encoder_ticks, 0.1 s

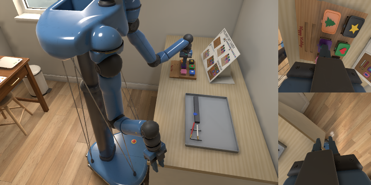R joints 40 -6 136 0 -114 0, 332 -427 960, 22 -18 -96, -64 -77 0, 28. L joints 40 23 89 0 -112 51, 451 529 906, 0 0 -100, 100 3 0, 0. Torso joints 697. Base. Camera 335 -897 1840, -14 73 -67, 99 17 -1
2504,1980,3600,2048,752,2047,28,2505,2314,3060,2048,772,2631,0,697,0,0,2048

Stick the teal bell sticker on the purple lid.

2503,1980,3600,2047,752,2048,28,2506,2310,3054,2048,781,2631,0,697,0,0,2048
